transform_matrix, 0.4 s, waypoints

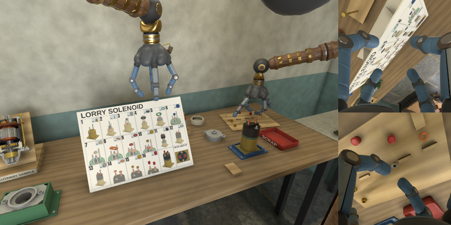R 650 -253 49, 0 0 -100, -99 -12 0, 25, tips 0 -22 163, 146 0 158, 0 22 163, -146 0 157. L 504 384 319, 0 0 -100, -17 -99 0, 83, tips 0 51 179, 52 0 179, 0 -51 178, -52 0 179. Base. Camera -191 553 569, 86 -28 -43, -32 -95 -3
right matrix: 0.124 -0.992 0.000 0.650 -0.992 -0.124 0.003 -0.253 -0.003 0.000 -1.000 0.049; gripper: 0.025; thumb: 0.000 -0.022 0.163; index: 0.146 0.000 0.158; middle: 0.000 0.022 0.163; ring: -0.146 0.000 0.157
left matrix: 0.986 -0.167 0.000 0.504 -0.167 -0.986 0.001 0.384 0.000 -0.001 -1.000 0.319; gripper: 0.083; thumb: 0.000 0.051 0.179; index: 0.052 0.000 0.179; middle: 0.000 -0.051 0.178; ring: -0.052 0.000 0.179
base: 0.000 0.000 0.000

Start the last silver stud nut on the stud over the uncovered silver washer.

right matrix: 0.124 -0.992 -0.001 0.649 -0.992 -0.124 0.002 -0.254 -0.002 0.001 -1.000 0.010
left matrix: 0.986 -0.167 0.000 0.505 -0.167 -0.986 0.001 0.384 -0.001 -0.001 -1.000 0.319; index: 0.051 0.000 0.179
